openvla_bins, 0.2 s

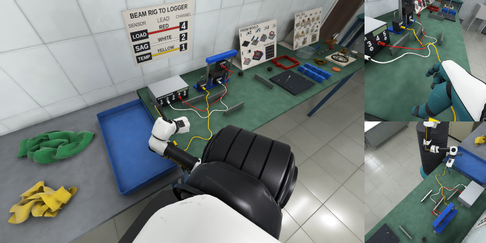R -22 26 790, -19 27 94, 88 -37 28, 53, tips 15 0 124, 15 93 125, 6 44 74, -10 40 66, -21 39 60. Base. Head -55 51. Camera 703, 0 -62 -78

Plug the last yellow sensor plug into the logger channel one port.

132 149 112 123 129 128 142 128 128 128 128 128 128 128 128 128 128 128 128 128 128 128 128 128 128 128 128
